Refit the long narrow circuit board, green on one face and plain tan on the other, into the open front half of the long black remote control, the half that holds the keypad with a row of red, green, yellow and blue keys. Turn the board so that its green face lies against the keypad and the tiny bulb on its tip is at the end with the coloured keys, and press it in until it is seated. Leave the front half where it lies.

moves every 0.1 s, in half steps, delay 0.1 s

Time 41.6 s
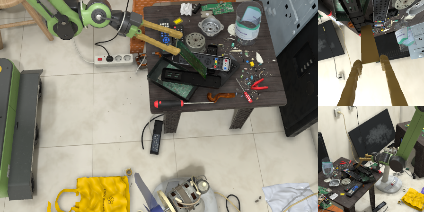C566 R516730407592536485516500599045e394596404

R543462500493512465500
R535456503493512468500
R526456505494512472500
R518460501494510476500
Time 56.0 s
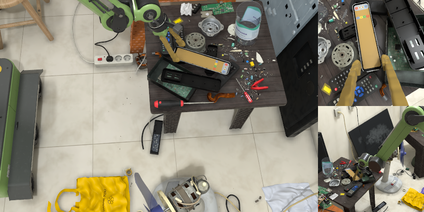C566 R518773426543590494467510406050e406614410

R523468487500500503460
R544476481498498507460
R561492481496498511460
R570500479495498514500
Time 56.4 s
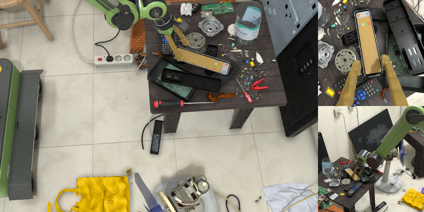C566 R524769424541591494468508406050e406614408

R568502480495498514460
R557508482496500511461
R542512485496500508500
R524520492
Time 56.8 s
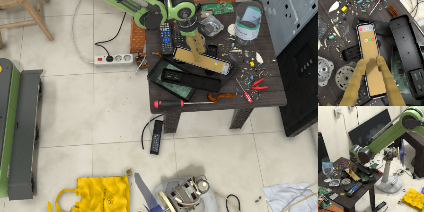C566 R538770420531595491468501405021e412624407

R510524497
R502522499
R500516500
R500512500
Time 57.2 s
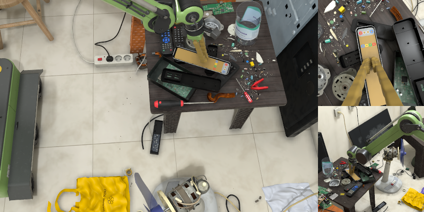C566 R541774419529595490468500405000e415630406

R499514498
R499520498
R500524500
R502530499
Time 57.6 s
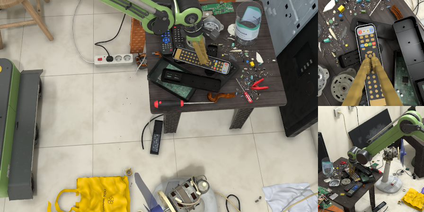C566 R541775419530595490468500405000e416631407

R502536499
hold
hold
R500524500
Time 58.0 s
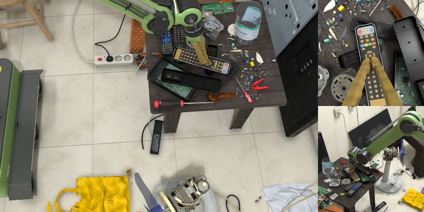C566 R541775419530595490468501405000e416631406

R500512500
R502498499
R499484498
R491460502498500497500
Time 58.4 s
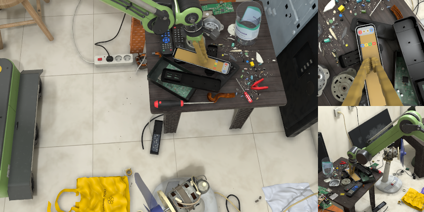C566 R541775419529595490468500405000e415630407

R479446506495500491540
R457454513494500482540
R439466519492500473540
R430468524491500469540
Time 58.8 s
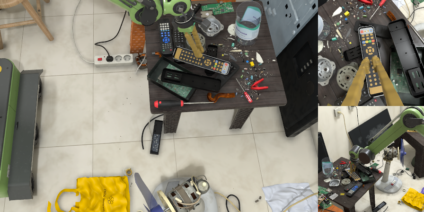C566 R534765421539591487468500405008e410620408

R430472524490500470540
R441476518492500476540
R459484512493500485540
R481492505497500492540
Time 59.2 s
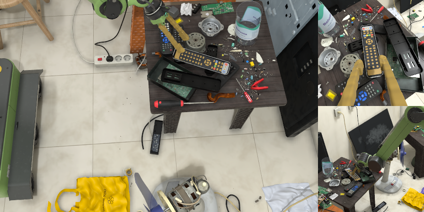C566 R520759426557580481468500405043e401608414

R496498501499500498540
R500500497500500500539
hold
hold
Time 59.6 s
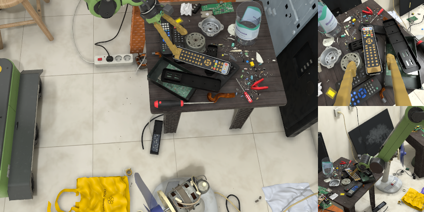C566 R519759426559578480469500405079e400606415

hold
R499508498505500504460
R499518496511500507460
R501524494513500507460
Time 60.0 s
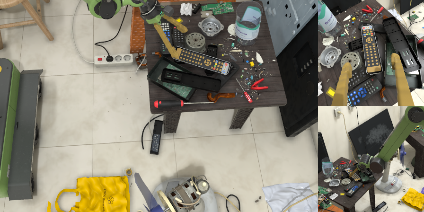C566 R519761426557580483468502405096e400607414

R499524496513500507460
R498524497512500509460
R499524496512500509460
R500524497512500506460
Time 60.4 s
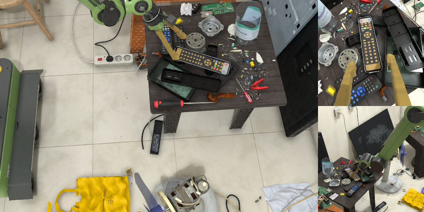C566 R519766426553584490468508406071e402609412

R499522498508500504460
R498522501504500502460
R501522502501500502460
R500518500500500500461
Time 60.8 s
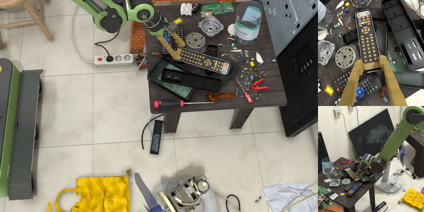C566 R518771426551586494468512406035e405612410

R500514500
R500510500
R500508500
hold
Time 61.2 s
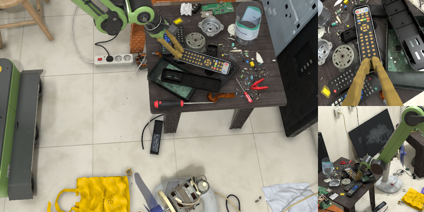C566 R519774426551586494468512406000e406615411

hold
hold
hold
R500502500
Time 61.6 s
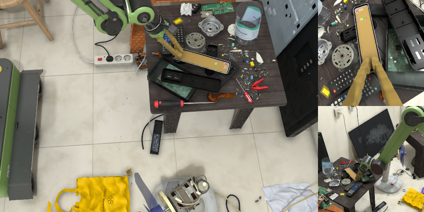C566 R519774426551586494468512406000e407615411

R500504500
hold
hold
R502498499
R502492499
